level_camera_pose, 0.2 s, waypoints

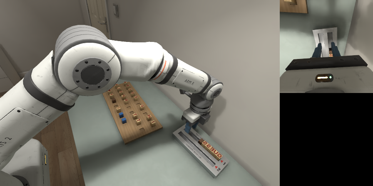R 225 494 352, 2 100 0, 83 -1 56, 32. Base. Camera 1417, 1 65 76, 100 -1 0
R556624338502600500583499556032 B500500500

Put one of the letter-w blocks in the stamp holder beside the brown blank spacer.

R545623347501600500584499555032
